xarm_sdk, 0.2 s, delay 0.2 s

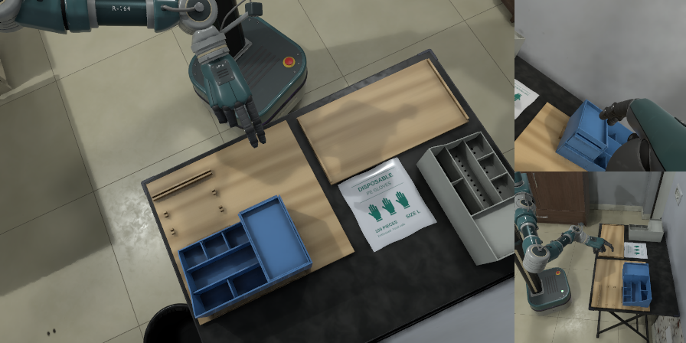R 444 -347 213, 34 -16 -93, 84 -40 38, 96, tips 15 -12 123, 24 106 124, 7 106 125, -10 40 66, -21 39 60. Base. Camera 750 -540 1004, -27 15 -95, 74 67 -10
arm.set_servo_cartesian([443.8, -347.1, 212.6, 157.7, -0.1, 64.6])
arm.set_gripper_position(850)
arm.move_thumb(14.8, -12.2, 123.0)
arm.move_index(23.8, 105.6, 124.0)
arm.move_middle(6.6, 106.2, 125.1)
arm.move_ring(-9.9, 39.9, 66.1)
arm.move_little(-21.1, 38.6, 59.8)
base.move(0.0, 0.0, 0.0)

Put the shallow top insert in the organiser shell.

finish()
